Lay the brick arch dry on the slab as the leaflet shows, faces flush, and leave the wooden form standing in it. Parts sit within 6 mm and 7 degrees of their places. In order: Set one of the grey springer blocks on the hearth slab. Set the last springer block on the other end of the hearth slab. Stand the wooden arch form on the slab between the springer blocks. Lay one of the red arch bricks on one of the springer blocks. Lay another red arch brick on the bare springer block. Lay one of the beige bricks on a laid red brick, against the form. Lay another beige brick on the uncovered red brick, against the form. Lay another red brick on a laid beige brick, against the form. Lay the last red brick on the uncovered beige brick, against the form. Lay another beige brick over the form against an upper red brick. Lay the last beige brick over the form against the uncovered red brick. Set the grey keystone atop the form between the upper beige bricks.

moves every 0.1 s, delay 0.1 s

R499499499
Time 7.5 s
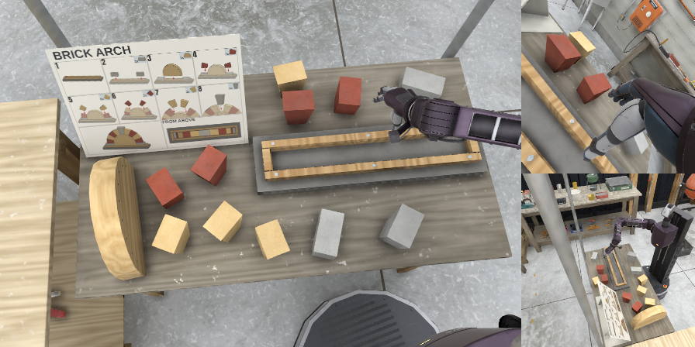C572 R573741365500600500466500594080t513490603i518589604m503590605r489590602l476588586e646694321

hold
R497500497498502503500
R494501495495504507500
R490502493490508512500e500499500
R486502491486511516500e500499500
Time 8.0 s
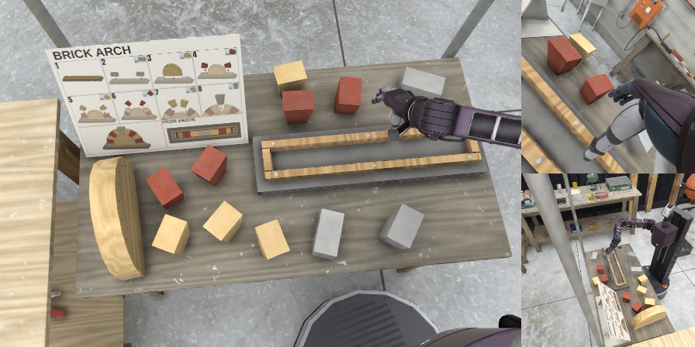C572 R572741364496600497469501595080t513490603i518589604m503590605r489590602l476588586e646695321

R481500489482515521500e500500500
R477497488477519525500e500502500
R474493489472524529500e500501500
R472487492468528533500e500500500
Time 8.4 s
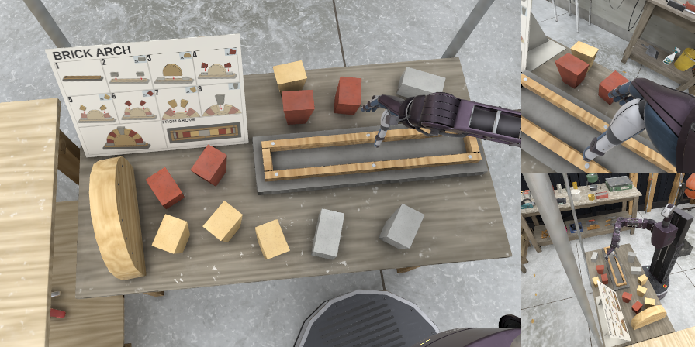C572 R562741359461588474488523597080t513490603i518589604m503590605r489590602l476588586e645695321

R472481496463532535500e501503500
R473473503458536537500e501504500
R476467511453540539500e501502500
R480463522448543541500e500502500
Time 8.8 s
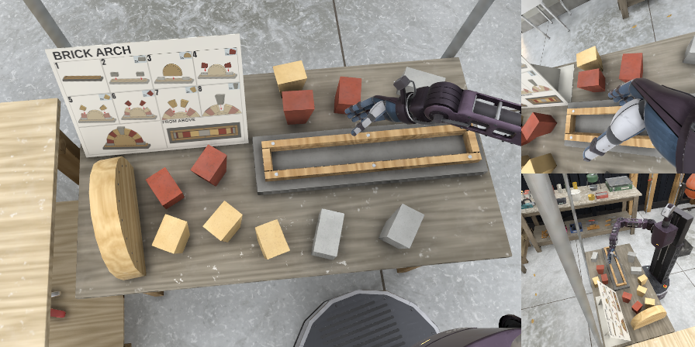C572 R550731359413540469506569573080t513490603i518589604m503590605r489590602l476588586e645695321

R488461533443546543500e500501500
R498462543439546545500e500502500
R510465551436546547500e501504500
R521472557434546549500e500503500
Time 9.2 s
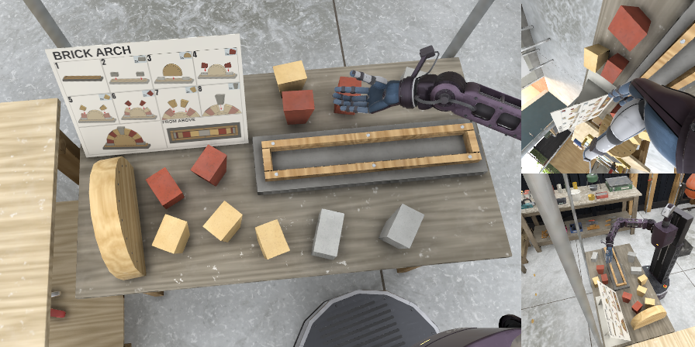C572 R546714376406476526476597504080t513490603i518589604m503590605r489590602l476588586e645696321

R532482560432546552500
R541493559434545554500
R548504555436544556500
R551514549440544557500
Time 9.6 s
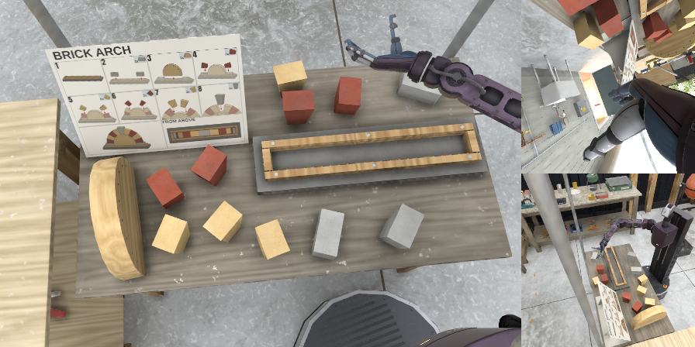C572 R562708402466486593411536473080t513490603i518589604m503590605r489590602l476588586e645697321

R551523540446544555500
R550531530452544552500
R547537520457544547500
R543541510462544541500
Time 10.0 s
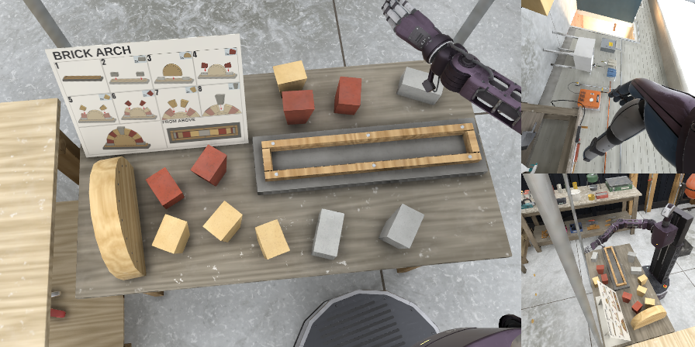C572 R584720417511550586414461534080t513490603i518589604m503590605r489590602l476588586e643698322

R537541500466543535500
R531540492469541530500e490492503
R526538486472538525500
R522531483476535520500
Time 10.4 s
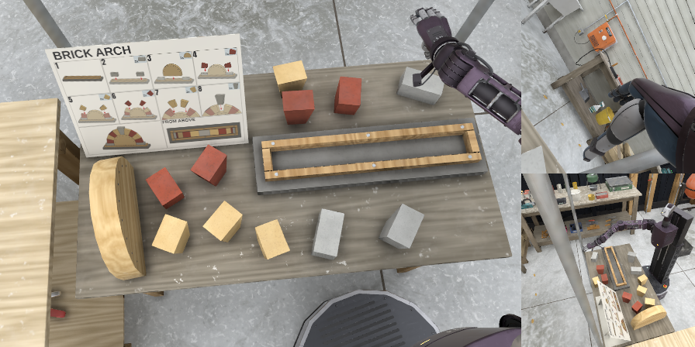C572 R599738416515589543472462588080t513490603i518589604m503590605r489590602l476588586e640702322

R515530480479531516500
R511524480482527512500
R508518481485522509500
R505513483487517507500e492488502
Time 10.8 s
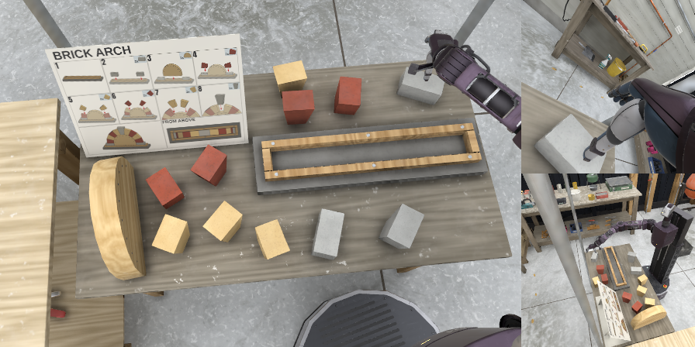C572 R605750408506599512517487598080t513490603i518589604m503590605r489590602l476588586e637702323

R503509487491513505500
R502503492495508503500
R500502495497504501500
Re498496500
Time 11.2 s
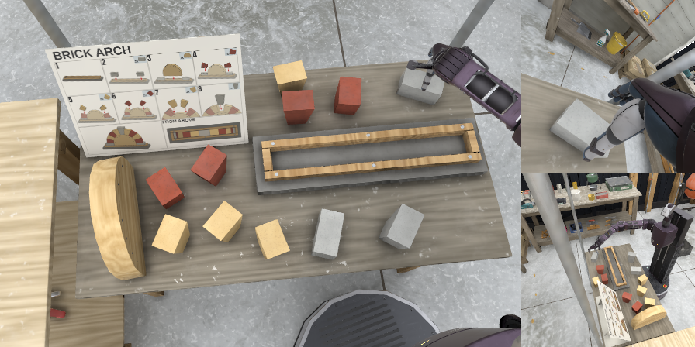C572 R606754403500600501533499594080t513490603i518589604m503590605r489590602l476588586e635699323

hold
hold
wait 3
R499499498
R499498498
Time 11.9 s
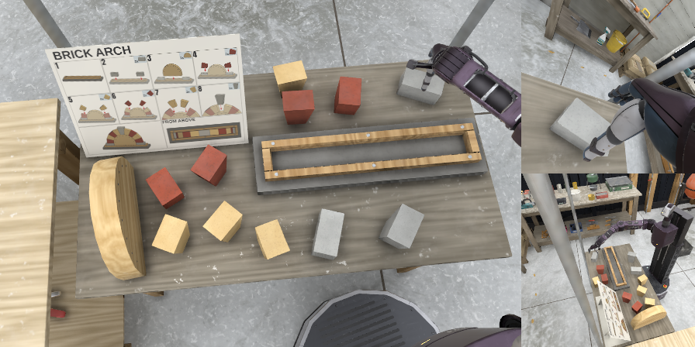C572 R606754403500600500533500594080t513490603i518589604m503590605r489590602l476588586e635699323

R500498498
hold
hold
hold
R499507499t500505501i500495501m500495500r500495500l500497502
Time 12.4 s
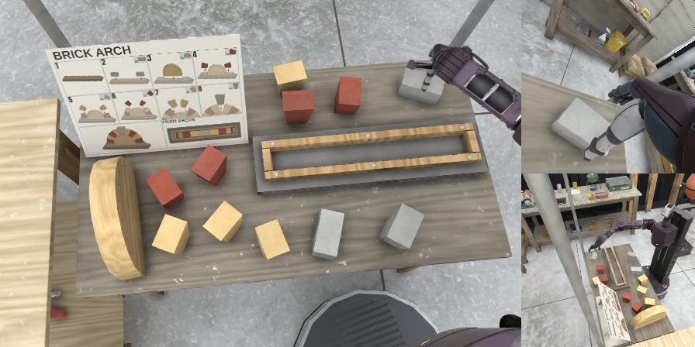C572 R606754403500600500533500594080t513490603i518589604m503590605r489590602l476588586e635699323

R499515499500499500500
R499521498i500496501m500495500r500495500l500497502
R500523498t500508501i500497501m500499500r500494500l500495502
R500522498t500522502i500489502m500495501l500495502
